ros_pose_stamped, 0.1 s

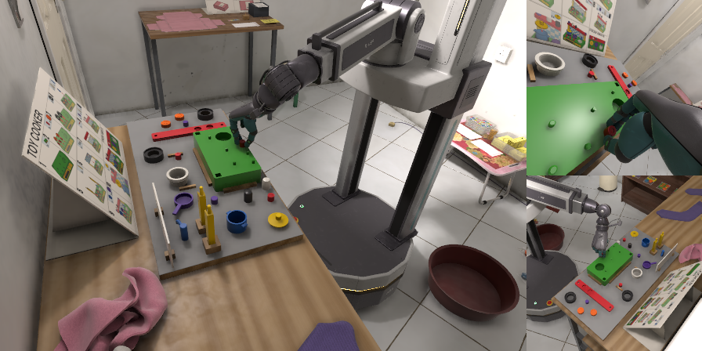R 594 -13 921, 0 0 -100, 30 -95 0, 14, tips 14 31 121, 23 60 122, 7 60 123, -7 29 64, -17 31 56. Base. Camera 1079 712 1473, -49 -62 -61, -81 59 4
pose: {position: {x: 0.5936, y: -0.0130, z: 0.9207}, orientation: {x: -0.988, y: -0.153, z: 0.002, w: 0.001}}
gripper: {position: 0.0142}
thumb: {thumb_x: 0.0142, thumb_y: 0.0310, thumb_z: 0.1215}
index: {index_x: 0.0227, index_y: 0.0601, index_z: 0.1224}
middle: {middle_x: 0.0072, middle_y: 0.0602, middle_z: 0.1230}
ring: {ring_x: -0.0072, ring_y: 0.0292, ring_z: 0.0643}
little: {little_x: -0.0170, little_y: 0.0311, little_z: 0.0561}
base: {forward: 0.0000, left: 0.0000, turn_left: 0.000}

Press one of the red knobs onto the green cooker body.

pose: {position: {x: 0.5936, y: -0.0135, z: 0.9241}, orientation: {x: -0.988, y: -0.153, z: 0.002, w: 0.001}}
gripper: {position: 0.0270}
thumb: {thumb_x: 0.0142, thumb_y: 0.0259, thumb_z: 0.1215}
index: {index_x: 0.0222, index_y: 0.0692, index_z: 0.1229}
middle: {middle_x: 0.0072, middle_y: 0.0679, middle_z: 0.1230}
ring: {ring_x: -0.0083, ring_y: 0.0297, ring_z: 0.0694}
little: {little_x: -0.0169, little_y: 0.0306, little_z: 0.0606}
